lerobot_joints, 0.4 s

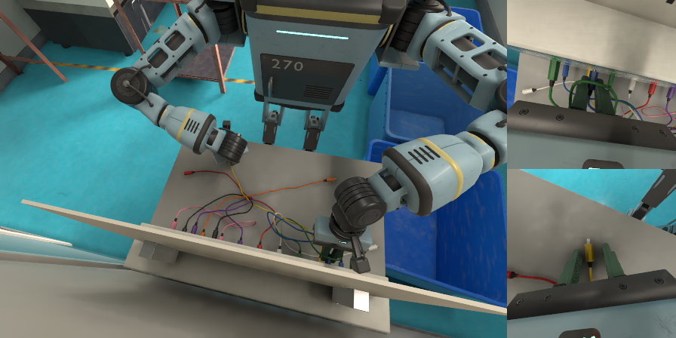R joints 87 41 -104 116 -95 93 42, 284 -218 15, -36 -26 -89, -59 81 0, 35. L joints 118 25 -116 89 -98 60 -112, 589 135 156, 38 0 -92, 0 -100 0, 12. Torso joints 491. Base. Camera 675 -15 765, -42 -12 -90, -21 98 -3
{"right_j1.pos": 87.2, "right_j2.pos": 40.6, "right_j3.pos": -104.0, "right_j4.pos": 116.0, "right_j5.pos": -94.9, "right_j6.pos": 93.5, "right_j7.pos": 42.3, "right_grip.pos": 32, "left_j1.pos": 117.9, "left_j2.pos": 24.9, "left_j3.pos": -116.4, "left_j4.pos": 88.7, "left_j5.pos": -98.0, "left_j6.pos": 60.0, "left_j7.pos": -112.4, "left_grip.pos": 11, "t1.pos": 490.6, "forward.pos": 0.0, "left.pos": 0.0, "turn_left.pos": 0.0}

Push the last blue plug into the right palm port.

{"right_j1.pos": 87.0, "right_j2.pos": 40.5, "right_j3.pos": -104.1, "right_j4.pos": 115.2, "right_j5.pos": -95.2, "right_j6.pos": 93.2, "right_j7.pos": 41.8, "right_grip.pos": 32, "left_j1.pos": 116.9, "left_j2.pos": 23.5, "left_j3.pos": -115.8, "left_j4.pos": 84.3, "left_j5.pos": -97.2, "left_j6.pos": 59.4, "left_j7.pos": -115.7, "left_grip.pos": 0, "t1.pos": 490.4, "forward.pos": -0.3, "left.pos": 0.0, "turn_left.pos": 0.0}
